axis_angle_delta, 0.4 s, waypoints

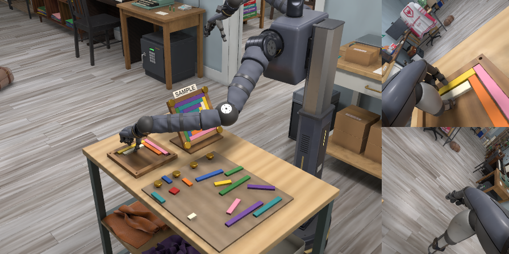R 438 54 341, 0 0 -100, 100 0 0, 96, tips 15 -12 123, 21 106 124, 4 106 125, -13 107 122, -28 104 102. L 397 682 29, 20 -3 -98, -97 13 -20, 17, tips 15 -24 124, 16 -70 126, 7 -42 70, -10 -40 62, -22 -40 57. Base. Camera -774 1639 992, 57 -65 -51, -76 -65 -2

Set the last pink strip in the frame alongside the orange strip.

right position: 0.0 0.0 0.0
left position: -0.1 0.1 0.5; gripper: 1.8; thumb: 0.0 0.0 0.0; index: -0.1 0.0 -0.1; middle: -0.1 -0.2 0.4; ring: 0.0 0.0 0.3; little: 0.0 0.0 0.2
base: 0.0 0.0 0.0
